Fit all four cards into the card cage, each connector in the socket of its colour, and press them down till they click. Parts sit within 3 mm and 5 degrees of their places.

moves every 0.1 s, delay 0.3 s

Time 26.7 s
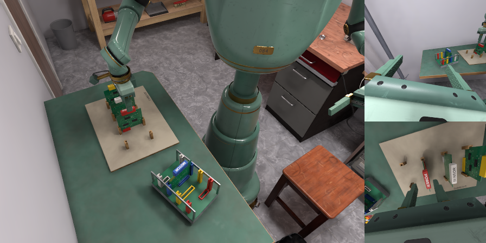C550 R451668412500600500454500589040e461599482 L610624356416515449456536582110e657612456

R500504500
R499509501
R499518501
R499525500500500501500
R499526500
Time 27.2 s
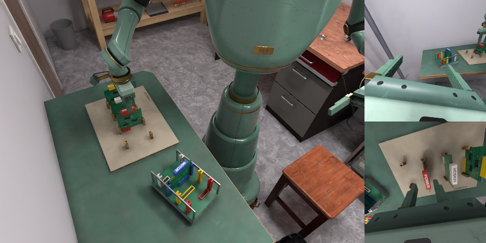C550 R450669412500600500454500589040e461599482 L610624356416515449456536582110e657612456

R500523500500500500492e510509494
R500515500
R501507500500500501467
R500502500
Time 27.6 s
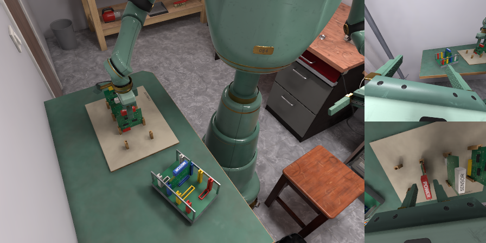C550 R450680412499600500454499589040e464602480 L610624356416515448456536582110e657612456

hold
hold
hold
R500497500
R500491500
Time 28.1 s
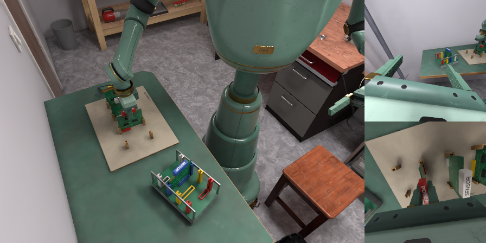C550 R450683412499600500454499589013e466604478 L610624356416515449456536582110e657612456

R500476501
R500462500
R500453500e485484509
R501450499e483483506
R506454493501503499500e482486498
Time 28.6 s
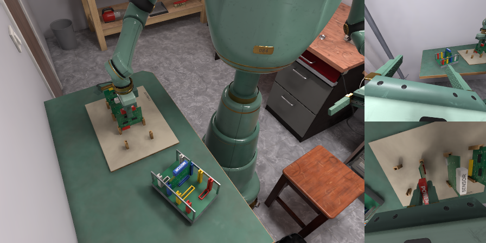C550 R450678412498600500454499589013e464602480 L610624356416515449456536582110e657612456

R513461484501509499500
R521471475501518499500
R526479469500527499500
R526485469500532499500e494508466
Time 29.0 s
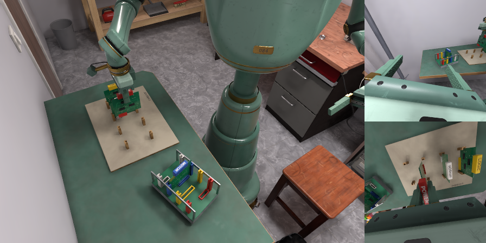C550 R451658411498600500455499590013e458595483 L610624356416515449456536582110e657612456

R524488471500534499500e498509466
R524491472500535500500e500509466
R523493473500535500500e502508467
R523494473500535499500e505508467
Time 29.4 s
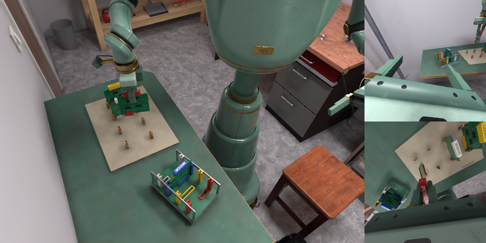C550 R461648399499600501491499600013e452596470 L610624356416515448456536582110e657612456

R524494472499535499500e507508467
R524495472499536500500e509508467
R524496472500536500500e510507467
R523496472500535499500e512506467
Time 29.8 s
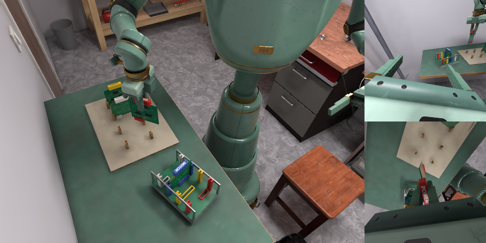C550 R471645387499600501542499591013e453600455 L610624356416515448456536582110e657612456

R523497472499535499500e514505469
R524497472499535500500e516504470
R524497473499535500500e517503470
R524498473499535500500e519503471
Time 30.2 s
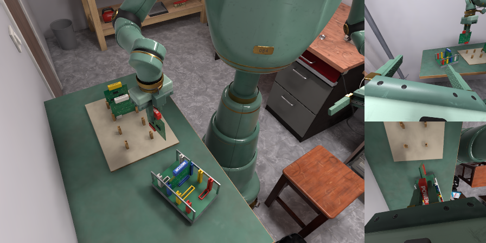C550 R482643374500600501583499556013e457603440 L610624356416515448456536582110e657612456

R523499472500535500500e521502471
R523500472500535500500e522501472
R524500472499535500500e524500474
R525500470499535500500e527500474
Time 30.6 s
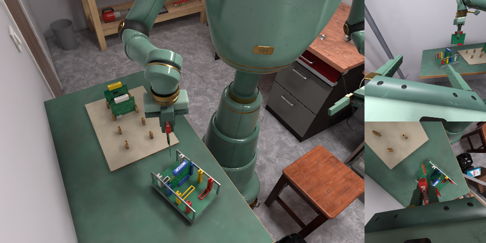C550 R491643364500600501599500513013e465604427 L610624356416515448456536582110e657612456

R527502468499533500500e531498473
R529504467499526500500
R528505468499518500500
R520507476499509500500
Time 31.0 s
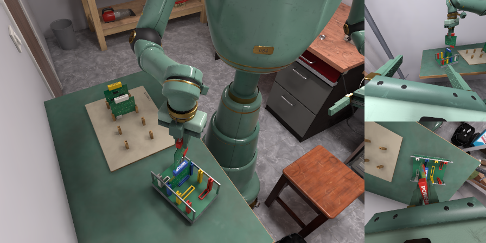C550 R502643349500600501589501454013e476604414 L610624356416515448456536582110e657612456

R512506486
R505504494498501499500
R501502499
R499501500500500500500
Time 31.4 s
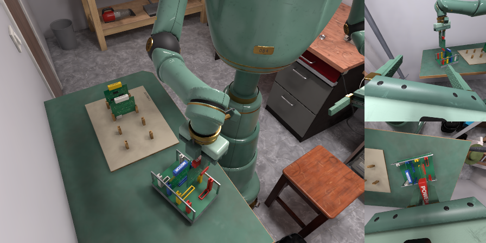C550 R513645336499600501572501431013e489601402 L610624355416515448456536582110e657612456

R500500500
hold
hold
R500503501
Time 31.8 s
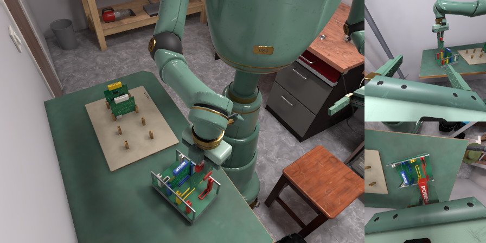C550 R515647334500600500572500430013e490600401 L610624356416515449456536582110e657612456

R500508501
R500517500
R500525500
R499529500
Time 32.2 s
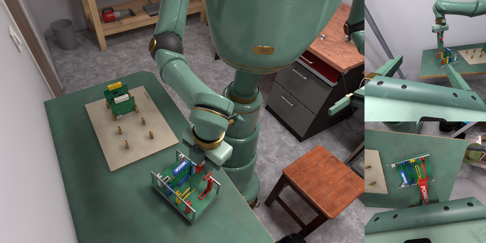C550 R515647334500600500572500430013e490600401 L610624356416515449456536582110e657612456

R499528500
R500522500
R500515500
R500511501
